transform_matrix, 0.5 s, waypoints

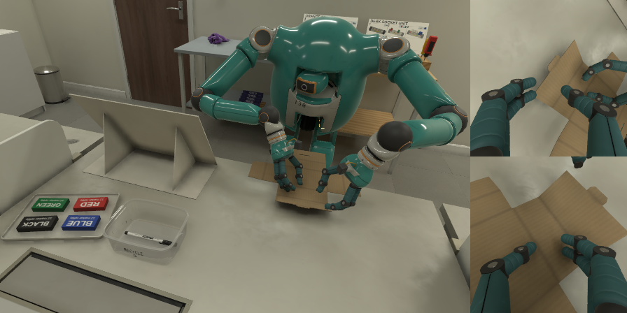R 481 -8 771, 39 52 -76, 87 -47 12, 39, tips 0 -28 145, 12 27 146, -12 28 147. L 584 84 830, 5 -46 -88, -76 -59 27, 38, tips 0 28 145, 12 -27 146, -12 -27 146. Base. Camera 1223 -10 1345, -80 -22 -56, -29 96 4
right matrix: 0.299 0.872 0.387 0.481 0.709 -0.475 0.522 -0.008 0.639 0.118 -0.760 0.771; gripper: 0.039; thumb: 0.000 -0.028 0.145; index: 0.012 0.027 0.146; middle: -0.012 0.028 0.147
left matrix: 0.648 -0.760 0.046 0.584 -0.661 -0.591 -0.463 0.084 0.379 0.270 -0.885 0.830; gripper: 0.038; thumb: 0.000 0.028 0.145; index: 0.012 -0.027 0.146; middle: -0.012 -0.027 0.146
base: 0.000 0.000 0.000

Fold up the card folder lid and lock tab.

right matrix: 0.304 0.872 0.383 0.480 0.709 -0.475 0.521 -0.008 0.636 0.113 -0.763 0.769; gripper: 0.040; thumb: 0.000 -0.029 0.146; index: 0.012 0.028 0.146; middle: -0.012 0.029 0.147
left matrix: 0.405 -0.914 -0.017 0.589 -0.879 -0.384 -0.284 0.063 0.253 0.130 -0.959 0.834; gripper: 0.039; index: 0.012 -0.028 0.146; middle: -0.012 -0.026 0.146
